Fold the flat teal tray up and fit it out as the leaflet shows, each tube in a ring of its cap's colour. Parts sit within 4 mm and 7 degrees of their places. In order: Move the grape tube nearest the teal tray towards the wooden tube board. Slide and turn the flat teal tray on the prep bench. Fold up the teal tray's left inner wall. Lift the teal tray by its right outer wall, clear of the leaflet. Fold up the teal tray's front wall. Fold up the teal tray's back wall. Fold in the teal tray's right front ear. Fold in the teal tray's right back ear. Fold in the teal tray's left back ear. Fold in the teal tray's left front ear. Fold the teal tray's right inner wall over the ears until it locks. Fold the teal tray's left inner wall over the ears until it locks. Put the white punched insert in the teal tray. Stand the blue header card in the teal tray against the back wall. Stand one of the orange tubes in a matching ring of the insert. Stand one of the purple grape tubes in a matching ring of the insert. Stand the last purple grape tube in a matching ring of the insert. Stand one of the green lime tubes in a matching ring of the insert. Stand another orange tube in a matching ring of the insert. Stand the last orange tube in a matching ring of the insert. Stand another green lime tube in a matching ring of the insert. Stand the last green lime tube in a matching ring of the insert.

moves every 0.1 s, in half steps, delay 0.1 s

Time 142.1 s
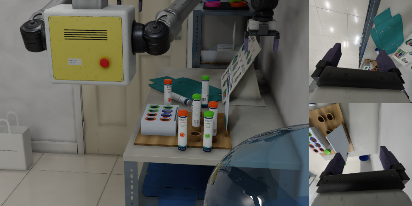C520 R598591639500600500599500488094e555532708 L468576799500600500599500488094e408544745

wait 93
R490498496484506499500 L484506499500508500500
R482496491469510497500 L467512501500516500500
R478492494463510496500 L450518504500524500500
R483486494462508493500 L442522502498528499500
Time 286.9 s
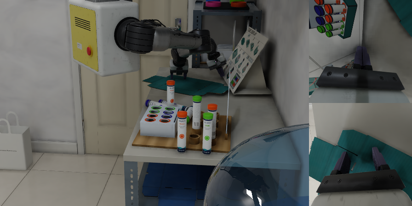C520 R531666810499584554600500503059e548598711 L592664813544590505411543515000e493601802

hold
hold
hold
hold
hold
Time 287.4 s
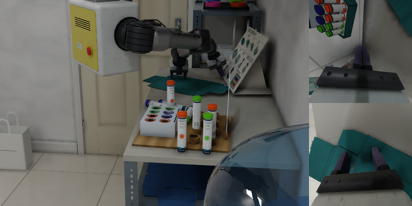C520 R531666810499584554600500502059e548598711 L592664813544590505411543515000e493601802

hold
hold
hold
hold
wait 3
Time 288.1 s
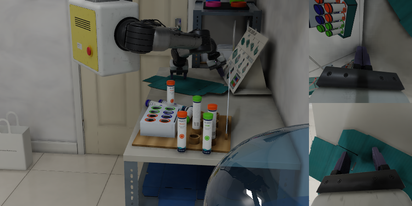C520 R531666810499584554600500503059e548598711 L592664813544590505411543515000e493601802

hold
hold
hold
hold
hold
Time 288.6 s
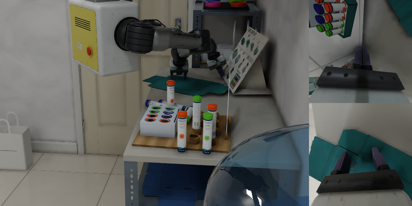C520 R531666810499584554600500503059e548598711 L592664813544590505411543515000e493601802

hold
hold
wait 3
R490522489 L483494508e491486515
R495502478 L470480522
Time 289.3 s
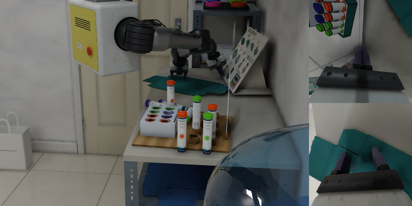C520 R531666810499584554600500503059e548597711 L591664814544590505411543515000e492600804

R510488461e534476472 L457470535
R533474447e549466460 L448468538
R560470438e559464443 L436472550
R575474436501500498460 L423484556
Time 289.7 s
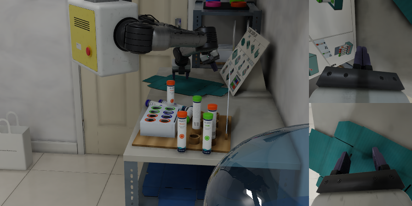C520 R537661800499584554600500503060e558591702 L580657822544590505411543515000e481594815

R589480447500506493460 L415492553
R599486465497512486460 L416498544500500500540
R610492490497516479500e509480489 L431498532499496502540
R617496509498518473500e494486513 L445500520497488505540
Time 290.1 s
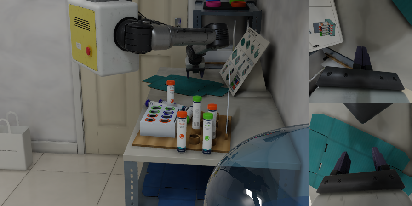C520 R558658792511585552599490495053e565587693 L563656832544590505411543514001e464592826

R616496518496520472460 L455504512494480510540
R610496516496520472460 L455506508492472514540e482486510
R590502514498516477465 L457506504491468515540e489484507
R572508509498512485500 L458504503489468514500
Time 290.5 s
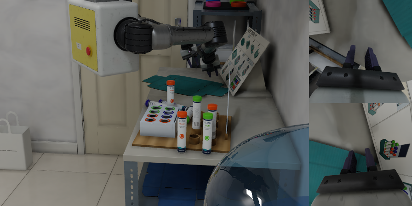C520 R581658795533582547594471483019e561587698 L553656834534594508406535494037e459589829

R552518507499506490500 L458506500489468514500
R537528502 L456508499492468514500
R529522499500504500500 L455508496492470514500
R527512498500506500500 L455506496491470515500
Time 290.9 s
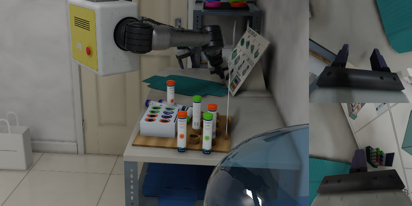C520 R591662795538581545592468480000e559593700 L544657834523597508408524469059e455588830

R528504501500508500500 L457506497491468515500
R529506499500508500500 L457506497492468514500
R529506499500508500500 L457506494489468514500
R527506498500508500500 L455506493489468514500
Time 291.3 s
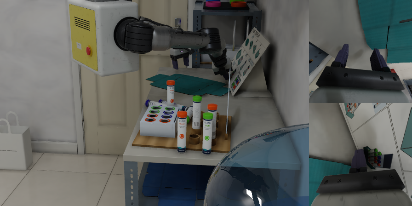C520 R597662795541581543591468475000e557595702 L534658833511599504416511447059e451588832

R527506498500508500500 L457506494492468514500e482494506
R525506497500506500500 L455506496492470514500e482492506
R520504498 L460504496492472514500
R517502499501502498500 L469504497493474512500
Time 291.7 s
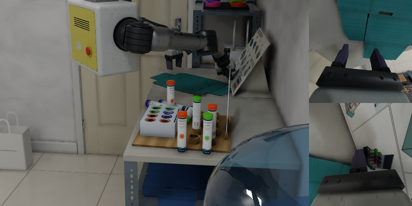C520 R600663795542581541590468471000e555597704 L524659832500600499430499428059e447587833

R515502498 L486502496494484506500
L498500499
hold
hold
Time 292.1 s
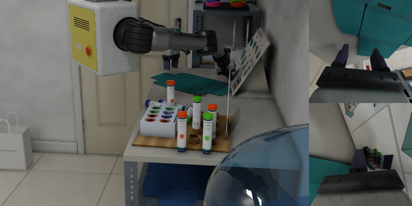C520 R600663795542581541590469471000e555597704 L522660832497600497436496424059e446587833

hold
hold
hold
hold
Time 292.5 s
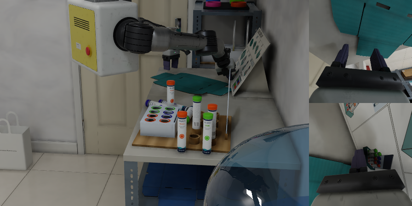C520 R600663795542581541590469471000e555597704 L522660832497600497435496424059e446587833

hold
L508498503
L511496502
hold
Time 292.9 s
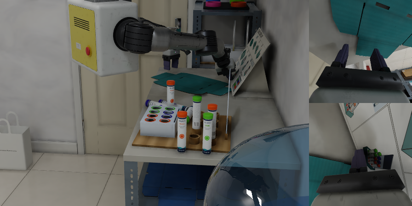C520 R600663795542581541590469471000e555597704 L522660832497600497435496424059e447587833

hold
L504500500
hold
hold
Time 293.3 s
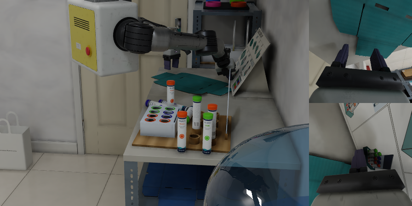C520 R600663795542581541590469471000e555597704 L523660832497600497435496424059e447587833

hold
hold
hold
hold
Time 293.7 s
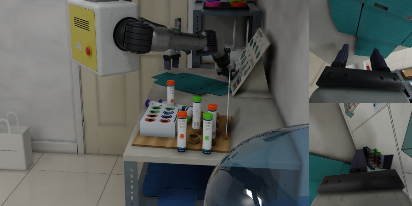C520 R600663795542581541590469471000e555597704 L523660832497600497435496424059e447587833

hold
hold
hold
hold
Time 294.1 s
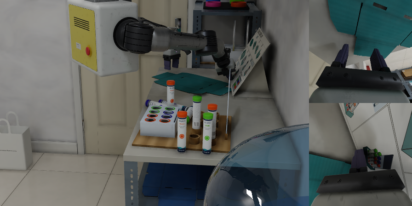C520 R600663795542581541590469471000e555597704 L522660832497600497435496424059e447587833

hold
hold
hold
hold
